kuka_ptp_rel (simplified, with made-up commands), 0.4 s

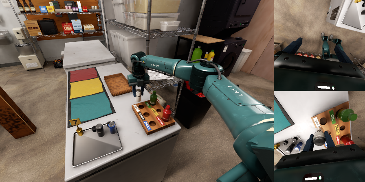R joints 87 31 -91 55 -91 86 -146, 607 -265 993, 0 0 -100, -16 -99 0, 35. L joints 131 73 -103 121 -66 106 -129, 333 311 1184, 0 -1 -100, 1 -100 1, 110. Torso joints 459. Base. Head -24 36. Camera 110 -36 1404, 74 -33 -58, -41 -91 0

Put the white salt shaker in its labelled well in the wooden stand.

R: PTP_REL {A1 -4.67, A2 -2.67, A3 -0.46, A4 -9.87, A5 -0.51, A6 -4.27, A7 -6.87}
R: GRIP(28.2)
L: PTP_REL {A1 0.03, A2 0.03, A3 0.02, A4 0.06, A5 0.02, A6 0.02, A7 0.03}
